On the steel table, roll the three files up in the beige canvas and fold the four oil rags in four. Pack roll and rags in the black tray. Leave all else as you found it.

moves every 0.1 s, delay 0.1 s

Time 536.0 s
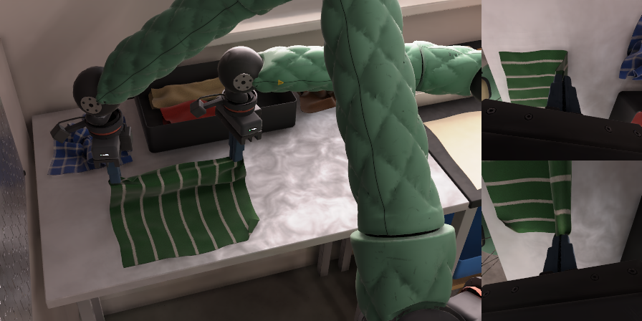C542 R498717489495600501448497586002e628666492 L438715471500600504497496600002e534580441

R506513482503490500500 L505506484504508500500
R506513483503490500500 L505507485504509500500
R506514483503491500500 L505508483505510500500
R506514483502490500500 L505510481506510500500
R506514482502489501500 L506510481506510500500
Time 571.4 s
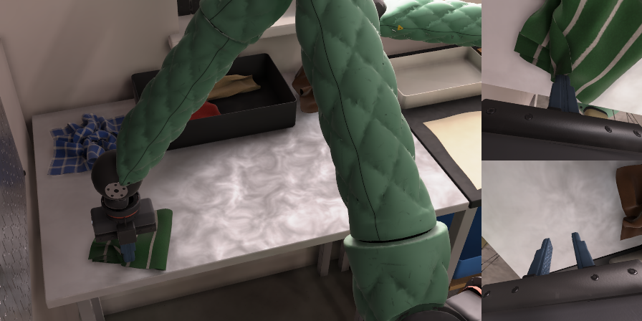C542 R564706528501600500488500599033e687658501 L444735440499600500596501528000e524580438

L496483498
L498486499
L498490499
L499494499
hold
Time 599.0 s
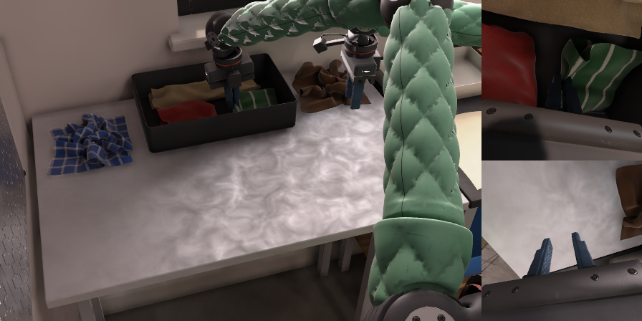C542 R564706528500600500488500599033e687657501 L498729560511599504595488528005e573617475

L516474503502500493497
L516475503502500492500e495502501
L516475504502500492500e500506503
L517475503502501493500e499505503
L516474503502501494500
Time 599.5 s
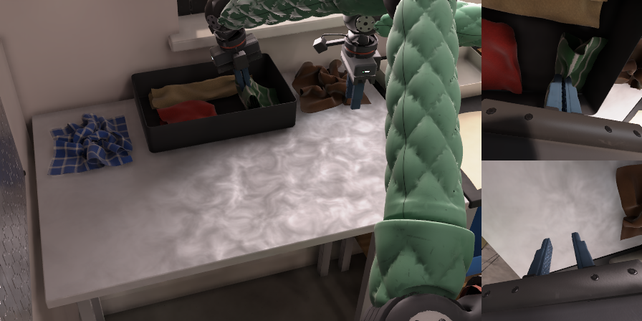C542 R564706528501600500488500599033e687658501 L506717562524597507593475527003e575612472

L515474502502500494500
L514474502502500494500
L513474502501500494500
L512473502501500495500
L512474502502500495500
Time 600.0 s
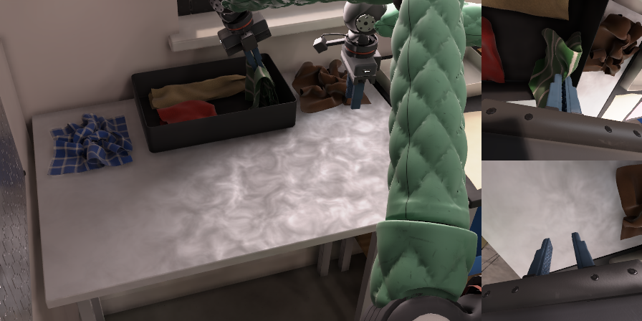C542 R564706528500600500488500599033e687658501 L513703564535593509590464526003e574606468

L511476502502500496500e498504504
L509478501501500497500e504511508
L508485501500500498500e502513509
L506489500500500498500e496509507
hold
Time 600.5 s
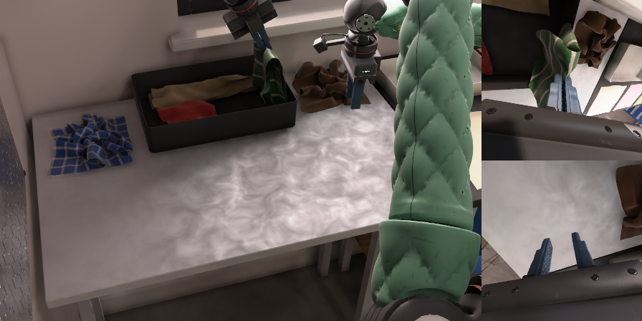C542 R564706528500600500488500599033e687658501 L517694565540591511587459526003e577605467

L501496499501500499500
hold
hold
hold
hold
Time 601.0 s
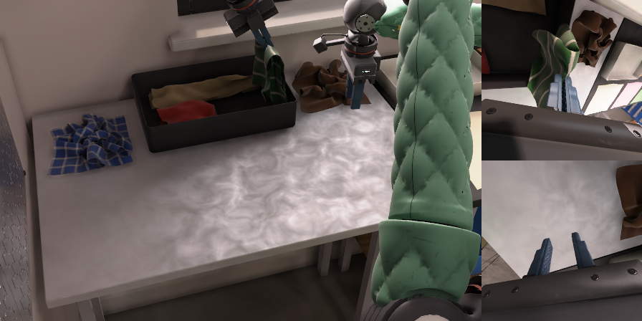C542 R564706528500600500488500599033e687658501 L517693565541591512587457525003e577604467

hold
hold
hold
hold
hold
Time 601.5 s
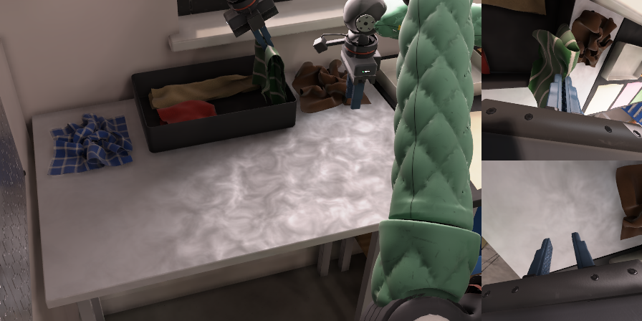C542 R564706528500600500488500599033e687658501 L517693565541591512587458525003e577604467

hold
hold
hold
hold
L505500500501500498500
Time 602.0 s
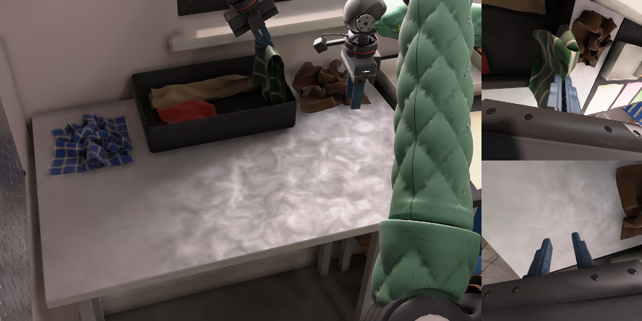C542 R564706528500600500488500599033e687658501 L517693565541591512587458525003e577604467

L510503501501500496500
L513507502501500495500
L514510503502500494500
L510513502502500494500
L503515499502500496500e493520514
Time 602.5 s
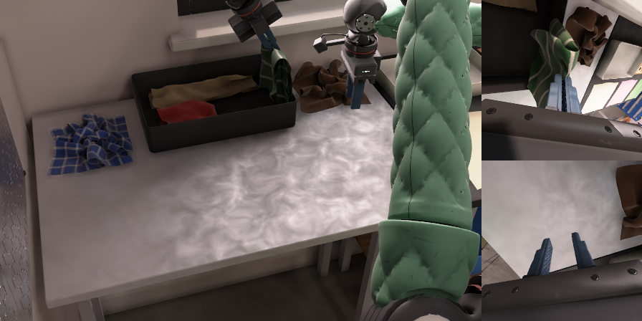C542 R564706528500600500488500599033e687658501 L523697566548587513583450524003e575605467

L497515497501500497500e498527518
L493514496e495524517
L489512495500500499500
L486510494
L486510494
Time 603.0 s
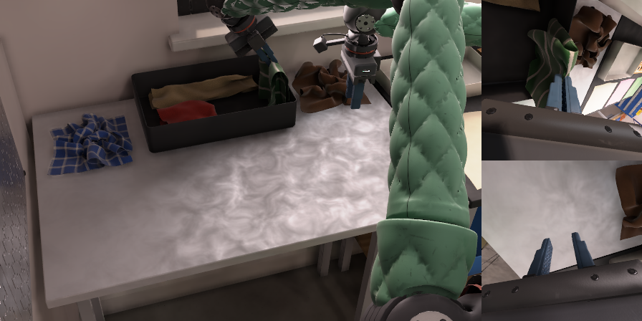C542 R564706528500600500488500599033e687657501 L519705565551585514581447524003e573611472

L486509495
L487509495
L487510495
L487511494
L488512494e491523513
